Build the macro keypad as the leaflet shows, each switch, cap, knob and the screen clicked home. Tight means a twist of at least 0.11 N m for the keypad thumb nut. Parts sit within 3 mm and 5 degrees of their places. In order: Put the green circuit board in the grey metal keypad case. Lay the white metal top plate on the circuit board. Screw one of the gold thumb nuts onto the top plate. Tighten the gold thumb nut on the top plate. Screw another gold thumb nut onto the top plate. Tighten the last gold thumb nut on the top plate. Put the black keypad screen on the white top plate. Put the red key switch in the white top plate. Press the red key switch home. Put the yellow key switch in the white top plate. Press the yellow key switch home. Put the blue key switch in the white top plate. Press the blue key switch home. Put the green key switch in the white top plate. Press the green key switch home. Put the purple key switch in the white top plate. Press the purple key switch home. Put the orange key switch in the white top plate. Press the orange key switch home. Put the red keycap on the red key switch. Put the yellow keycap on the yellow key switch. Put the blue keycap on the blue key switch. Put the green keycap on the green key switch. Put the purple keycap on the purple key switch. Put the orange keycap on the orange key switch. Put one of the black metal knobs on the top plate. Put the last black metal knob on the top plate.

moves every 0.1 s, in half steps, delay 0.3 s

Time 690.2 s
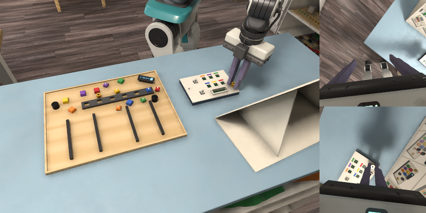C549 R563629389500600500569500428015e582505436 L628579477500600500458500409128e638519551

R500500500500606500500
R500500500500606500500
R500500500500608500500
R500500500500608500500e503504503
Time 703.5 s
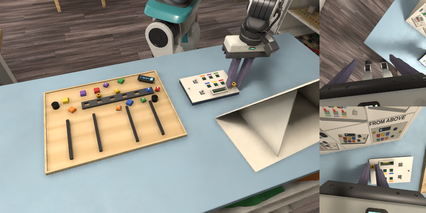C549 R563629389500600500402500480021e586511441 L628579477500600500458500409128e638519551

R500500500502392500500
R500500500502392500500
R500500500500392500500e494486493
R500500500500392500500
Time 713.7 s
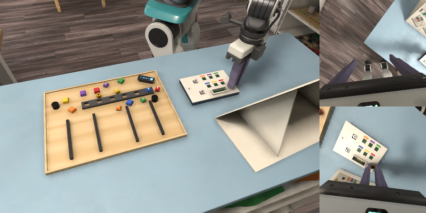C549 R563628389500600500580500559015e587514443 L628579477500600500458500409128e638519551

R498500500500512500500
R500500500500504500500
hold
hold
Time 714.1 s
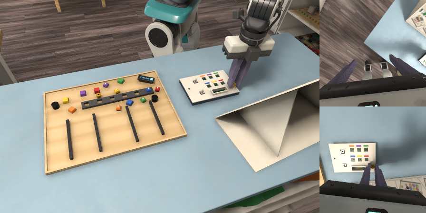C549 R563628389500600500599500514015e587515443 L628579477500600500458500409128e638519551

R498500500500510500500
R498500500500520500500
R500500500500518500500
R500500500500512500500
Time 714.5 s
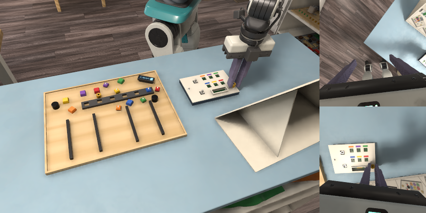C549 R563628389500600500599500512015e587515443 L628579477500600500458500409128e638519551

hold
hold
R500500500500512500500
R500500500500520500500
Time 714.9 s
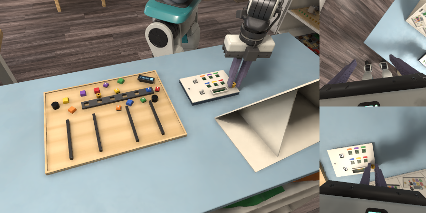C549 R563628389500600500600500501015e587515443 L628579477500600500458500409128e638519551

R500500500500518500500
R500500500500512500500
R500500500500506500500
hold
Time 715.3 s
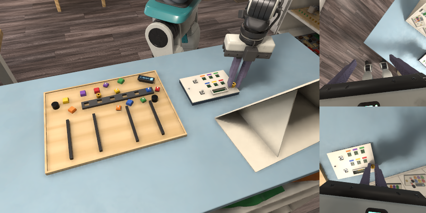C549 R563628389500600500600500493015e587515443 L628579477500600500458500409128e638519551

hold
R500500500500510500500
R500500500500520500500
R500500500500518500500
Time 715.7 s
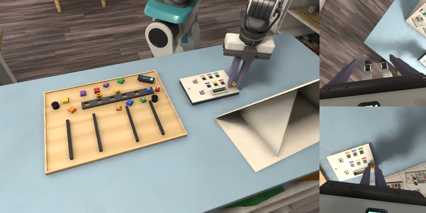C549 R563628389500600500599500487015e587515443 L628579477500600500458500409128e638519551

R500500500500512500500
hold
hold
R500500500500502500510
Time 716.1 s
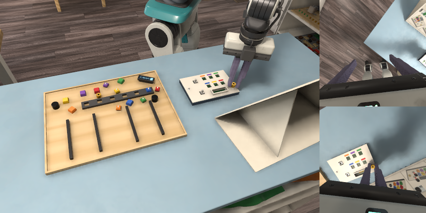C549 R563628389500600500597500477014e588515443 L628579477500600500458500409128e638519551

R500500500500502500507
hold
hold
hold
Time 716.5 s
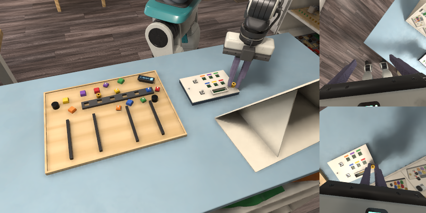C549 R563628389500600500597500474014e588515444 L628579477500600500458500409128e638519551

hold
R500500500500492500500
R500500500500456500500e500496500
R500500500500416500500
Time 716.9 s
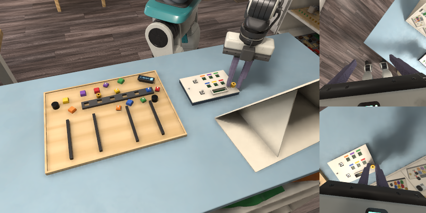C549 R563628389500600500596500474021e588515444 L628579477500600500458500409128e638519551

R500500500500398500500e497492495
R498500500500396500500
R500500500500396500500
R500500500500394500500
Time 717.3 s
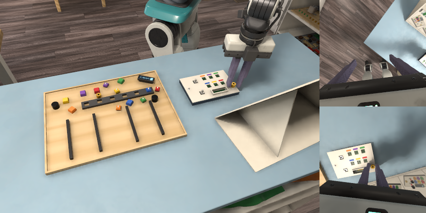C549 R563628389500600500600500506021e587515443 L628579477500600500458500409128e638519551

R500500500500394500500
R500500498500394500500
R500500500500394500500e497494497
R500500500500396500500
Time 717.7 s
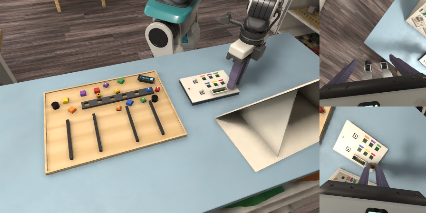C549 R563629389500600500565500576021e587514443 L628579477500600500458500409128e638519551

R500500500500396500500
R500500500500402500500
R500500500500440500500
R500500500500480500500
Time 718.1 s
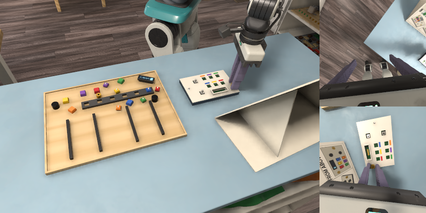C549 R563628389500600500491500600021e587513442 L628579477500600500458500409128e638520551

hold
R500500500500500500479
hold
hold
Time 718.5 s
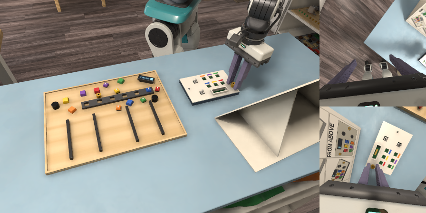C549 R563628389500600500447500585021e587513442 L628579477500600500458500409128e638519551

hold
R500500500
hold
R500500500500506498500
R500500500500542498500
R500500500500582500500
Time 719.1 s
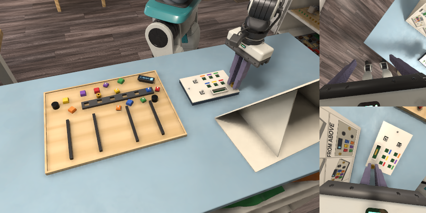C549 R563628389500600500447500585014e587513442 L628579477500600500458500409128e638520551

R500500500500602502500e500498500
R500500500500604502500
R500500500500604500500
R500500500500604500500
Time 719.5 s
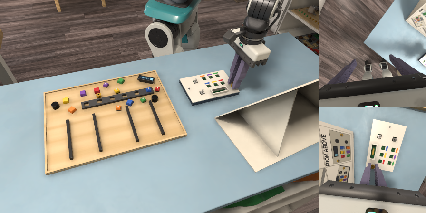C549 R563628389500600500475500597015e587514442 L628579477500600500458500409128e638520551

R500500500500604500500
R500500500500604500500
R500500500500604500500e500498500
R500500498500598500500
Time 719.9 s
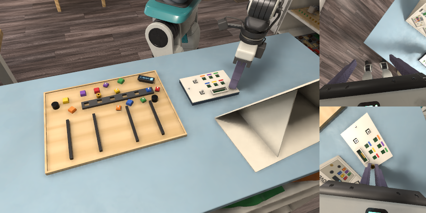C549 R563628389500600500550500586015e587514443 L628579477500600500458500409128e638519551

R500500498500566500500
R500500500500532500500
R498500500500512500500
hold
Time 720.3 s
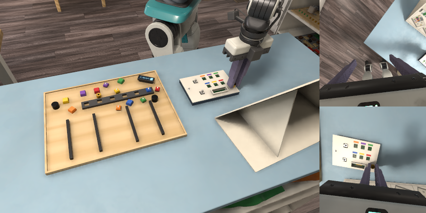C549 R563628389500600500596500528015e587514443 L628579477500600500458500409128e638519551

hold
R500500500500510500500
R500500500500520500500
R500500500500518500500
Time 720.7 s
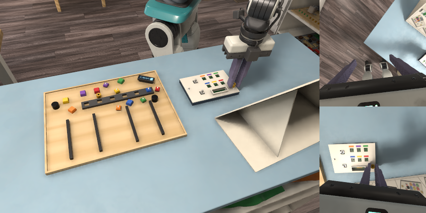C549 R563628389500600500599500514015e587515443 L628579477500600500458500409128e638519551

R500500500500512500500
R498500500500508502500
hold
hold
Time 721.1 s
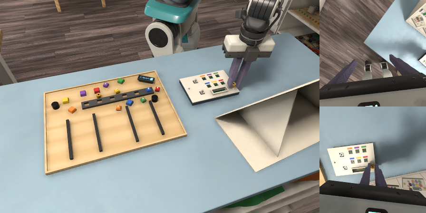C549 R563628389500600500600500504015e587515443 L628579477500600500458500409128e638519551

R500500500500510500500
R500500500500518500500
R500500500500518500500
R500500500500514500500
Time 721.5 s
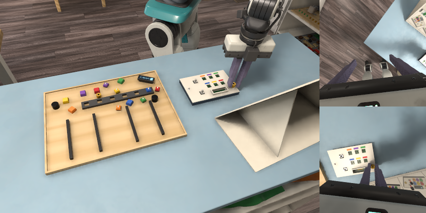C549 R563628389500600500600500500015e587515443 L628579477500600500458500409128e638519551

hold
hold
R500500500498510500500
R500500500498518500500
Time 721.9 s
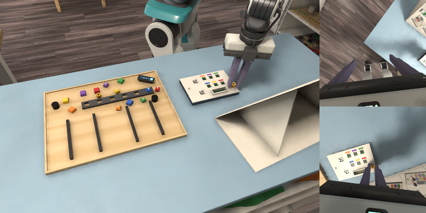C549 R563628389500600500599500488015e587515443 L628579477500600500458500409128e638519551

R498500500500518500500
R500500500502512500500
R500500500500506500500
hold
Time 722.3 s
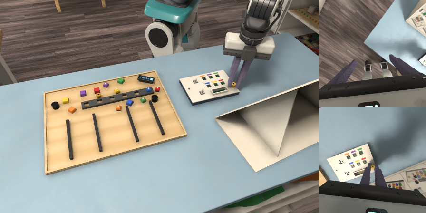C549 R563628389500600499598500480014e588515444 L628579477500600500458500409128e638519551

hold
R500500500500500500510
R500500500500500500507
hold
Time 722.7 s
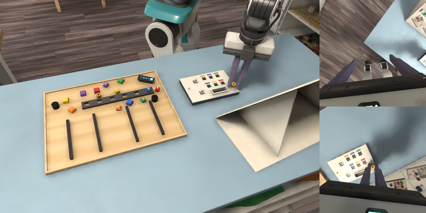C549 R563628389500600500597500475014e588515444 L628579477500600500458500409128e638519551

hold
R500500500500478500500
R500500500500436500500e497494495
R500500500500406500500
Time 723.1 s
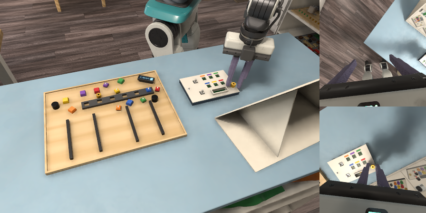C549 R563628389500600500597500475024e588515444 L628579477500600500458500409128e638519551

R500500500500398500500
R500500500500396500500
R500500500500396500500e500498498
R500500498500398500500
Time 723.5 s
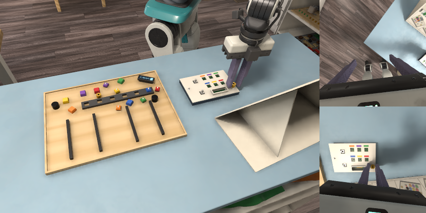C549 R563629389500600500597500526021e587514443 L628579477500600500458500409128e638519551

R500500498500398500500e497492495
R500500500500398500500
R500498500500398500500
R500500500500396500500
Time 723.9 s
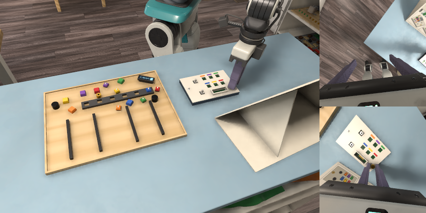C549 R563629389500600500550500586021e587514443 L628579477500600500458500409128e638519551

R500500500500396500500
R498500500500420500500e497492497
R500500500498462500500
hold
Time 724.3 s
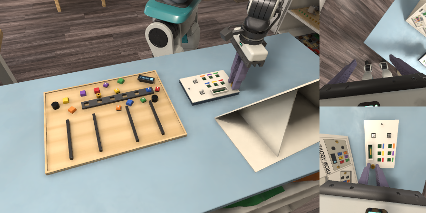C549 R563628389500600500474500597021e587514442 L628579477500600500458500409128e638519551

hold
R500500500500500500479
hold
hold
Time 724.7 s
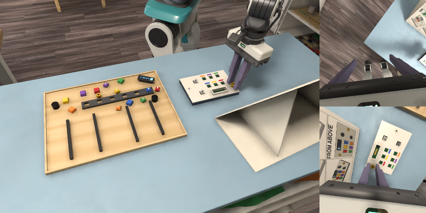C549 R563628389500600500450500587021e586513442 L628579477500600500458500409128e638519551

hold
hold
hold
R500500500500524500500
R500500500500566500500
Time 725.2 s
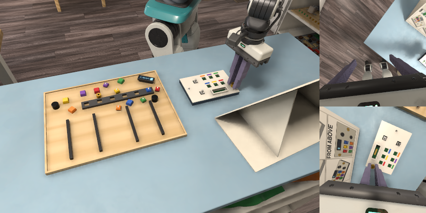C549 R563628389500600500450500586014e587513442 L628579477500600500458500409128e638519551

R500500500500594500500
R500500500500604500500
R500500500500604500500
R500500500500604500500e500498498
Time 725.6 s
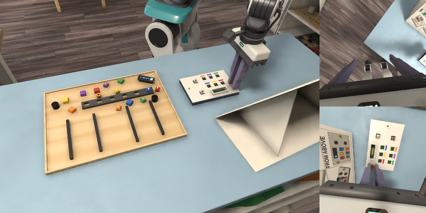C549 R563628389500600500479500598015e587513442 L628579477500600500458500409128e638519551

R500500500500604500500
R500500500500604500500
R500500500500604500500
R500500498500604500500
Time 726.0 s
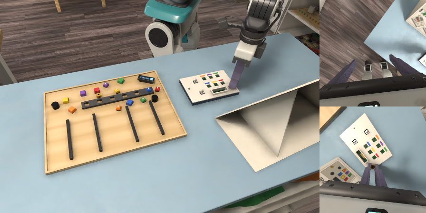C549 R563628389500600500554500584015e587514443 L628579477500600500458500409128e638519551

R500500498500582500500
R500500500500548500500
R498500500500520500500
hold
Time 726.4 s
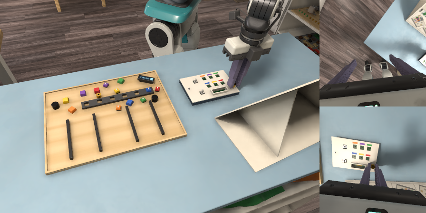C549 R563628389500600500597500524015e587515443 L628579477500600500458500409128e638519551

hold
R498500500500512500500e497492497
R498500500500520500500
R500500500500518500500
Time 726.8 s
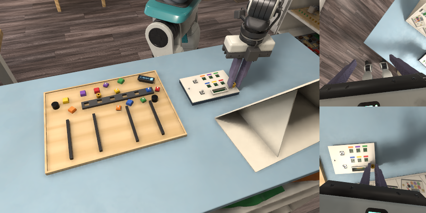C549 R563628389500600500600500510015e588515443 L628579477500600500458500409128e638519551

R500500500500514500500
hold
hold
R500500500500510502500
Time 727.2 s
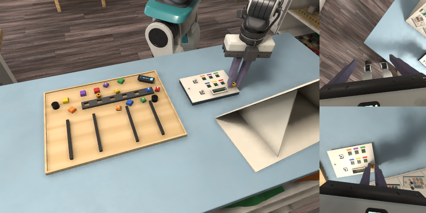C549 R563628389500600500600500498015e587514443 L628579477500600500458500409128e638519551

R500500500500520502500
R500500498500518500500
R500500500500512500500
hold
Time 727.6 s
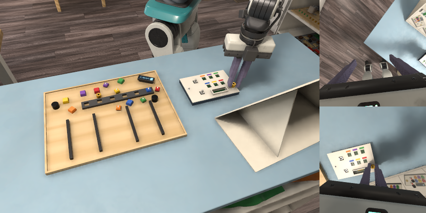C549 R563628389500600500600500491015e587515443 L628579477500600500458500409128e638519551

hold
R500500500500510500500
R500500500500520500500
R500500500500518500500
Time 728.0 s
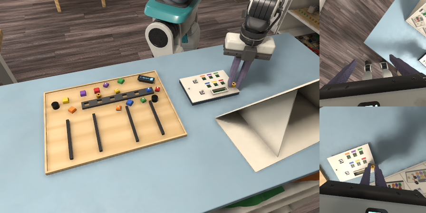C549 R563628389500600500599500484014e587515443 L628579477500600500458500409128e638519551

R500500500500512500500
hold
hold
R500500500500502500510
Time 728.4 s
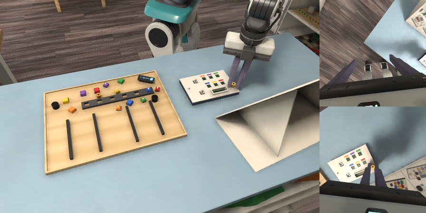C549 R563628389500600500596500473014e587515443 L628579477500600500458500409128e638519551

R500500500500502500507
hold
hold
hold
hold
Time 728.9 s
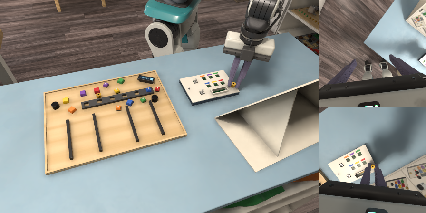C549 R563628389500600500596500471014e587515443 L628579477500600500458500409128e638519551

R500500500500492500500
R500500500500456500500
R500500500500416500500
R500500500500398500500e497492495
R498500500500396500500
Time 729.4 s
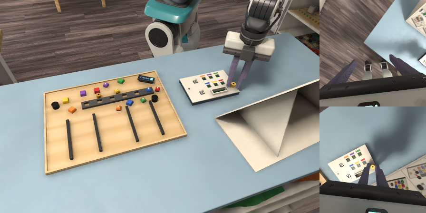C549 R563628389500600500596500473021e587515443 L628579477500600500458500409128e638519551

R500500500500396500500
R500500500500394500500
R500500500500394500500
R500500500500396500500
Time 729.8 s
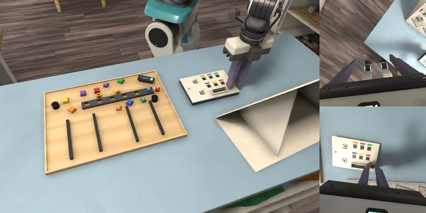C549 R563628389500600500591500542021e587514443 L628579477500600500458500409128e638519551

R500500500500396500500
R500500500500394500500e497494495
R500500500500394500500
R500500500500402500500
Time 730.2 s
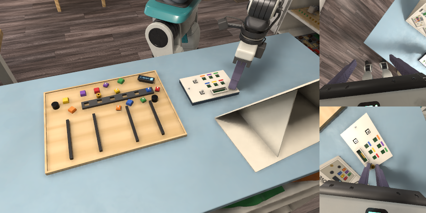C549 R563628389500600500534500594021e587514443 L628579477500600500458500409128e638519551

R500500500500440500500
R500500500500478500500
hold
R500500500500500500479
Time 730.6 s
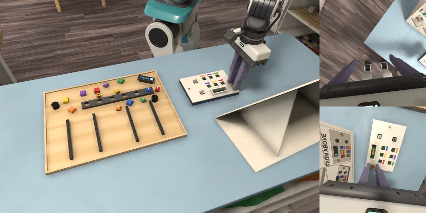C549 R563628389500600500457500590021e587513442 L628579477500600500458500409128e638519551

R500500500500502500500
hold
hold
hold
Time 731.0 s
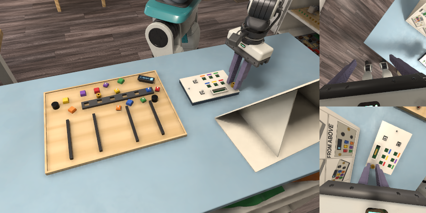C549 R563628389500600500449500586021e587513442 L628579477500600500458500409128e638519551

hold
R500500500500506500500
R500500500500542500500
R500500500500582500500
R500500500500602500500e500500498
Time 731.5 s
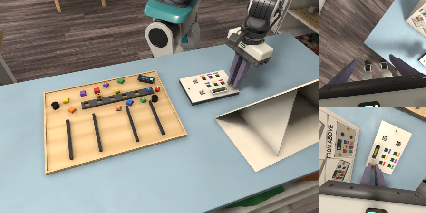C549 R563628389500600500449500586014e587513442 L628579477500600500458500409128e638519551

R500500500500604500500
R500500500500604500500
R500500500500604500500
R500500500500604500500
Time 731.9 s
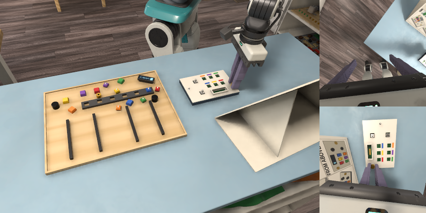C549 R563628389500600500497500600015e587514443 L628579477500600500458500409128e638519551

R500500500500604500500e500500500
R500500498500604500500
R500500498500598500500
R500500498500566500500
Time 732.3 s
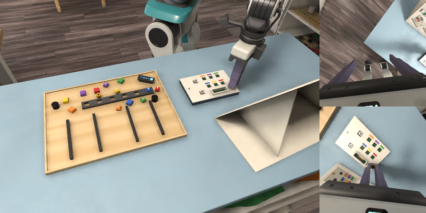C549 R563628389500600500569500573016e587515443 L628579477500600500458500409128e638519551

R498500500500532500500
R498500500500512500500
hold
hold
